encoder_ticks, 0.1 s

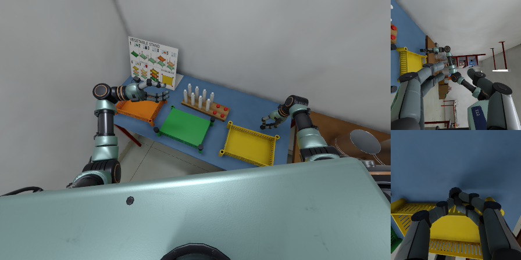R joints 16 36 60 43 -80 99, 473 -507 89, 5 12 -99, -46 -88 -13, 4, tips 0 -11 144, 12 14 147, -12 7 145. L joints 21 12 85 102 -92 99, 522 81 416, -1 -100 0, -13 1 99, 44, tips 0 31 146, 12 -30 147, -12 -30 146. Torso joints 826. Base. Camera 116 -8 827, 45 -5 -89, -11 -99 0
2228,2459,2732,2534,1133,3175,4,0,-11,144,12,14,147,-12,7,145,2289,2184,3019,3213,1007,3174,44,0,31,146,12,-30,147,-12,-30,146,826,0,0,2048

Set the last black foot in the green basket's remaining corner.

2237,2429,2749,2578,1120,3172,0,0,-7,143,12,7,144,-12,7,145,2289,2184,3019,3213,1007,3174,44,0,31,146,12,-30,147,-12,-30,146,826,0,0,2048
